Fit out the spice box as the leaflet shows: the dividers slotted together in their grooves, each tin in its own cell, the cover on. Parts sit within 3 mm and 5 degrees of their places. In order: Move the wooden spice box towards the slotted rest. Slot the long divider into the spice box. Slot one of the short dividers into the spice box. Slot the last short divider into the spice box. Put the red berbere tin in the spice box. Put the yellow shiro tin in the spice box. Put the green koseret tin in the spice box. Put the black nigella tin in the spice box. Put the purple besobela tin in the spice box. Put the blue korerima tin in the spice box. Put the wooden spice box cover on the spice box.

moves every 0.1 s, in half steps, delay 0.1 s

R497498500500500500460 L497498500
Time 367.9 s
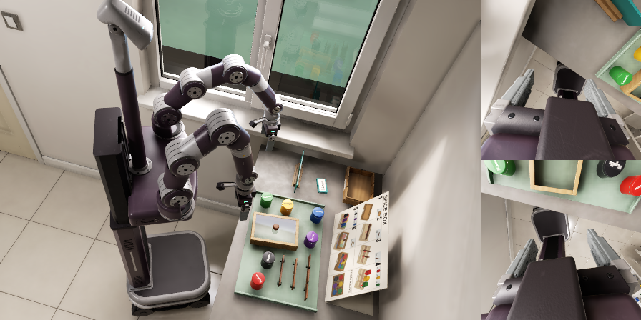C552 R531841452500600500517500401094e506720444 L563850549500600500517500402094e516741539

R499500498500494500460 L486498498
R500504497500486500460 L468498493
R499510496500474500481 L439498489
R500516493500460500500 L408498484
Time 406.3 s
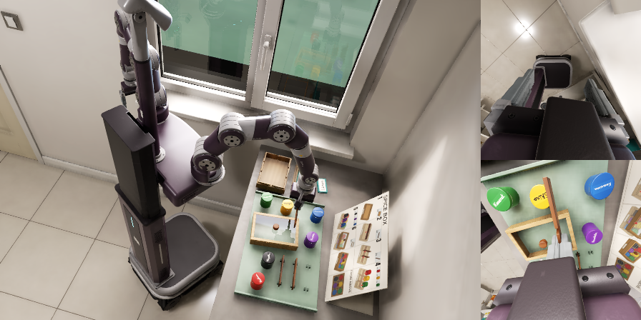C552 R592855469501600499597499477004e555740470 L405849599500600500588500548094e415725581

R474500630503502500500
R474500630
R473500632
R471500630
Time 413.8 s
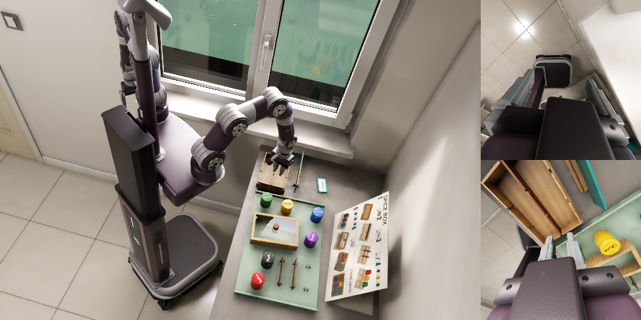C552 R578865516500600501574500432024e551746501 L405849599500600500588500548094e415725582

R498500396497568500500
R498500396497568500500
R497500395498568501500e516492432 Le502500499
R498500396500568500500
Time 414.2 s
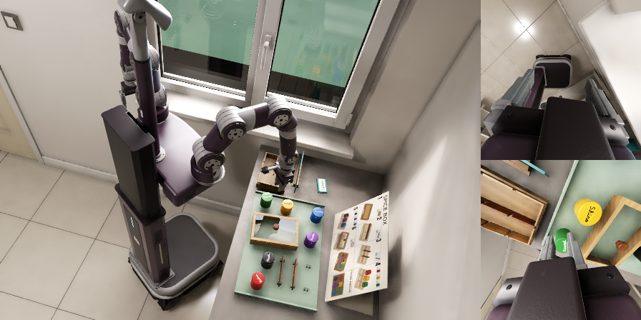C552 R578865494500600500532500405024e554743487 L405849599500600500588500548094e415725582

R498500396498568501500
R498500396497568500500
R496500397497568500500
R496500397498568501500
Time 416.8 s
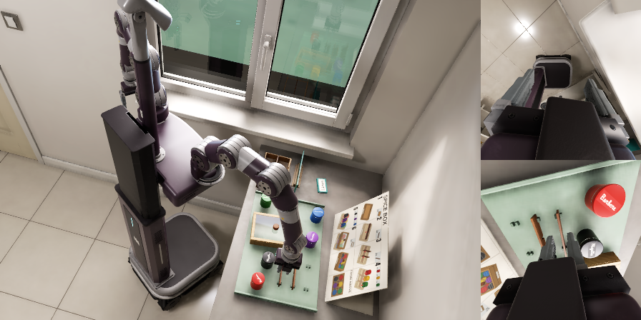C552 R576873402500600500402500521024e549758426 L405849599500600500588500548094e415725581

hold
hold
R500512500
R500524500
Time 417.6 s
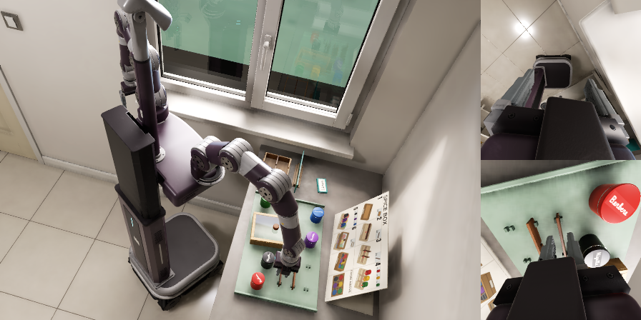C552 R576881402499600500402499521024e550764425 L405849599500600500588500548094e415725581

R498536501
R498528501
R500514500
hold
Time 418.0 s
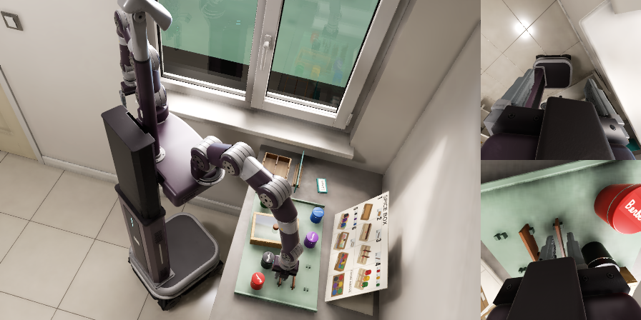C552 R576889402499600500402499521024e552771424 L405849599500600500588500548094e415725581

hold
R498498501500500500476
hold
hold
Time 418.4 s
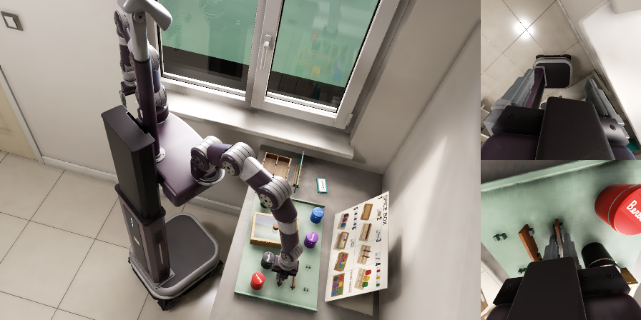C552 R576889402499600500402499521004e552771424 L405849599500600500588500548094e415725581

hold
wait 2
R501480502
R501456502
R498426501
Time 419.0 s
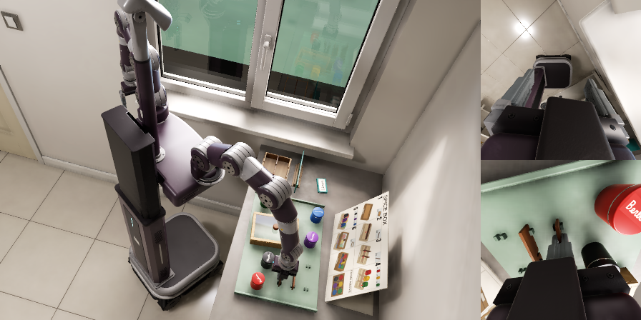C552 R576888402500600500402500521004e551770424 L405849599500600500588500548094e415725581

R499406506500498500500
R502398528500492500500
R503406557500482500500
R505436591501468502500
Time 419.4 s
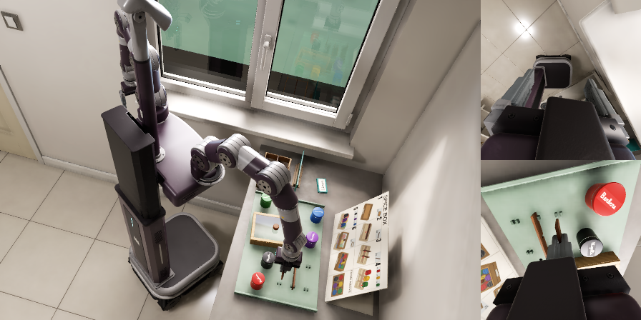C552 R576870404500600499402501518004e548754428 L405849599500600500588500548094e415725581

R505470619503458500500
R505492633503454500500
R506498637503454500500
R506498637503452500500
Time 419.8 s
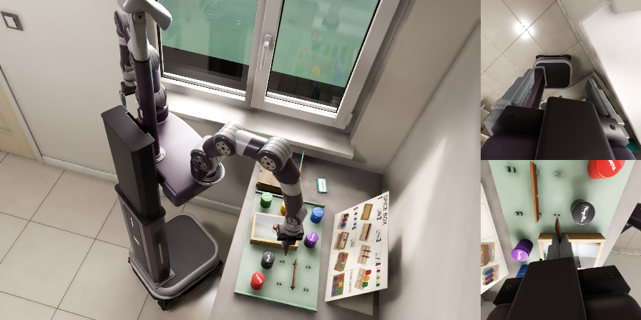C552 R578861427501600499400500491004e549743443 L405849599500600500588500548094e415725581

R505498636503452500500
R503500637503452500500
R503500637503452500500
R505500636503452500500
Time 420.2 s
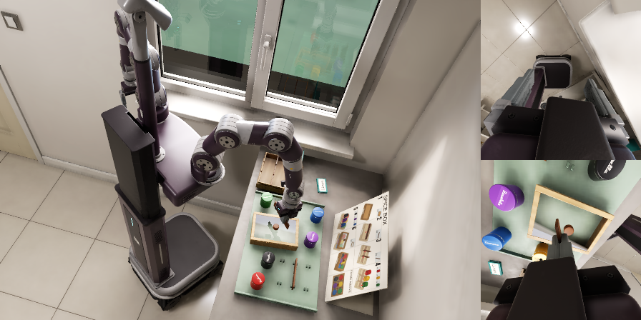C552 R579861456500600499409500458004e553740461 L405849599500600500588500548094e415725581

R505500636503454500500
R505500636503454500500
R505500636503452500500
R505500636503452500500
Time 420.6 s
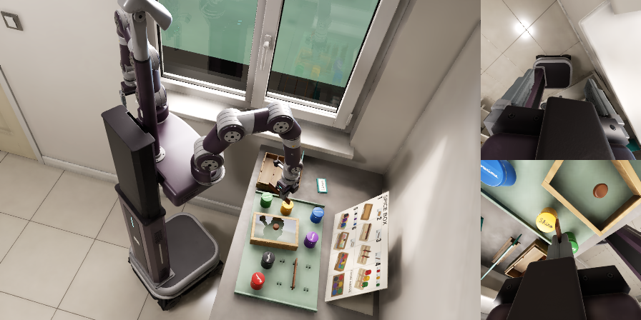C552 R580861484500600499429499430004e554741481 L405849599500600500588500548094e415725581

R505502636503452500500
R505506633503454500500
R505516626503456500500
R503544595503466500500
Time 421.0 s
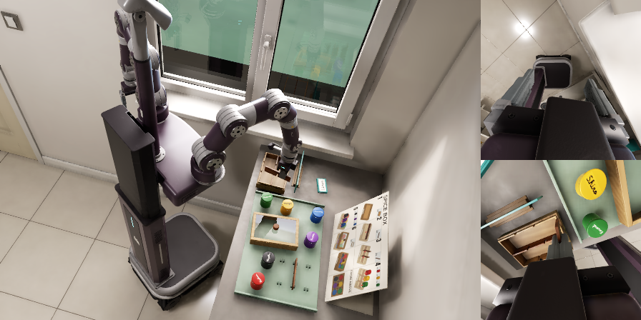C552 R582862513501600499457499410004e552744499 L405849599500600500588500548094e415725581

R502570562503478500500
R501570529504488499500
R500554507
R499528498
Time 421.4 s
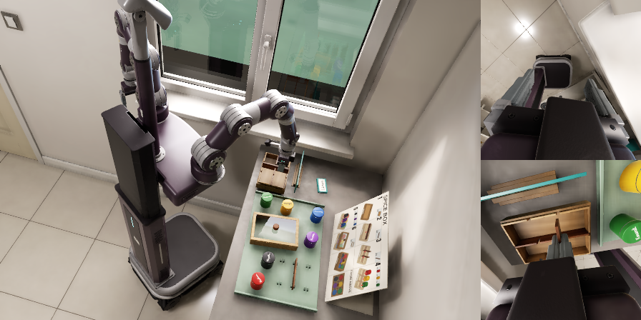C552 R583874528500600499474499404004e555756509 L405849600500600500588500548094e415725581

hold
hold
hold
R499500498
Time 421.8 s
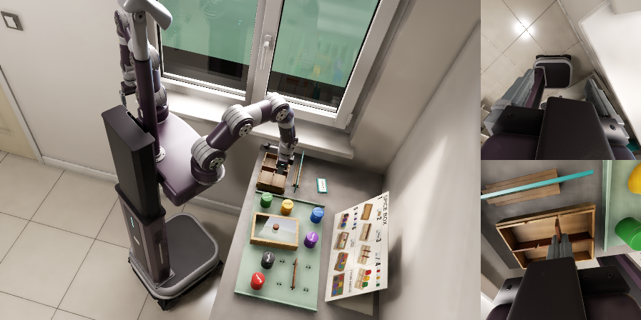C552 R583877528501600500474501403004e555759510 L405849599500600500588500548094e415725581

hold
hold
R499500496
hold
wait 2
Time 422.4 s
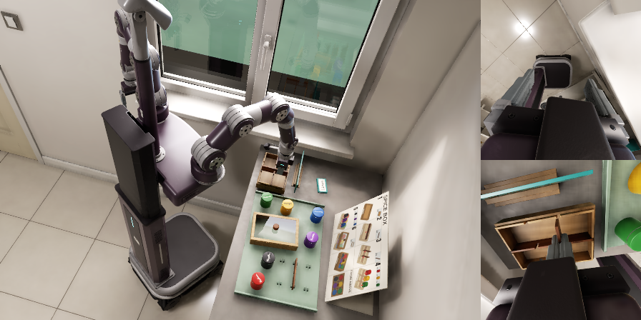C552 R583878528501600500474500403004e556759510 L405849599500600500588500548094e415725581

hold
R499502496
R499506496
R499508496501500502500
R500508497
R500510497
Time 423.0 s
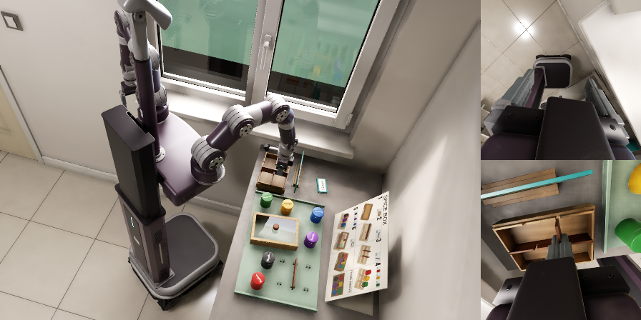C552 R582879527500600501474500403004e556760510 L405849599500600500588500548094e415725581

R499510498500500503500
R499508498
R499506498502500503500
R499506498503500505500
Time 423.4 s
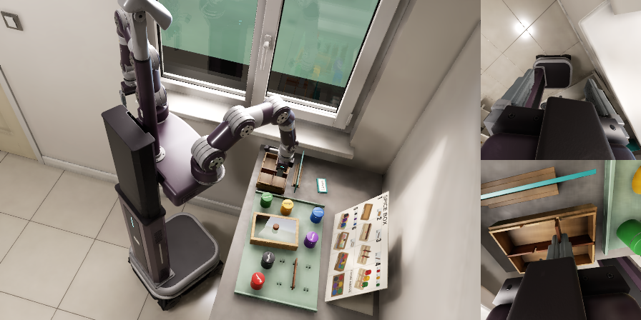C552 R583881527498600500474500403004e557763510 L405849599500600500588500548094e415725581

R499506498503500508500
R500506497501500509500
R503504498502500506500
R505502497501500504500
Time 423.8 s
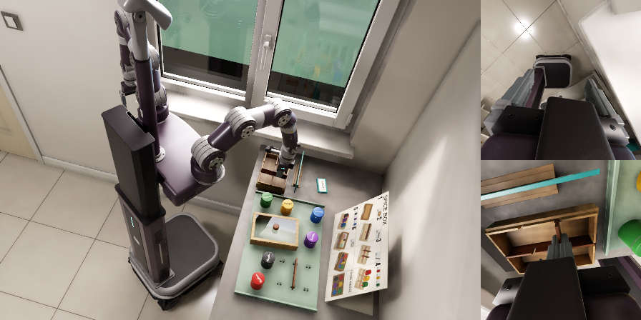C552 R583883527493600502474500403004e559765509 L405849599500600500588500548094e415725581

R505500497
R503502498500500497500
R500502497500500493500
R499502498498500494500
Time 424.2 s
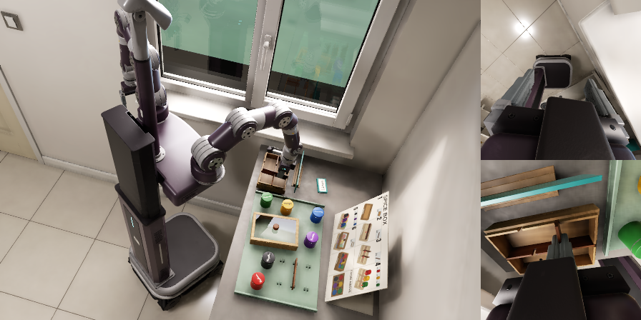C552 R583883527492600503474500403004e560766508 L405849599500600500588500548094e415725581

R499502498498500494500
R497504500499500491500
R497506500499500491500
R497506500498500494500
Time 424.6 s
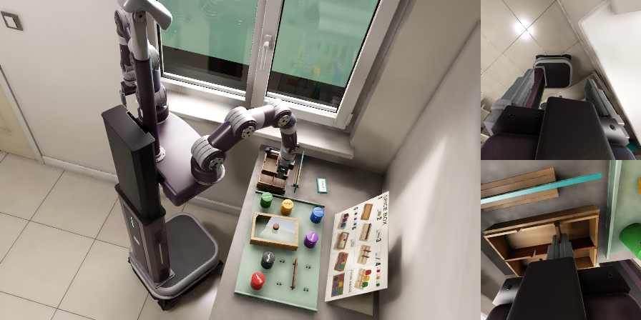C552 R583884527497600501474500403004e558766510 L405849599500600500588500548094e415725581

R497508500
R499508498
R499510498
R499510498
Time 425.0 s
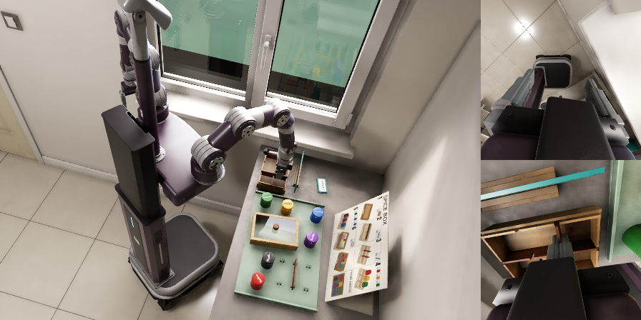C552 R583886527500600500474500403004e558767511 L405849599500600500588500548094e415725581

R499508498
R499508498
R499508498
R499506498
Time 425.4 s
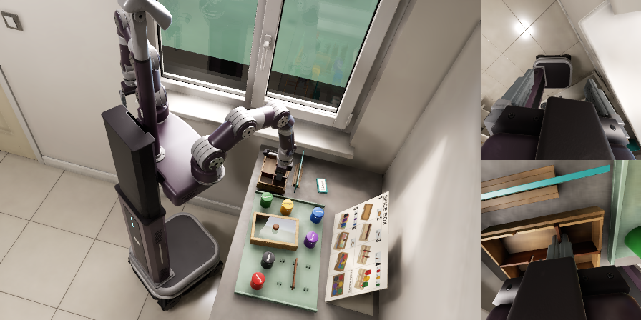C552 R583888527500600500474500403004e558769511 L405849599500600500588500548094e415725581

R499504498
hold
hold
R500500500
hold
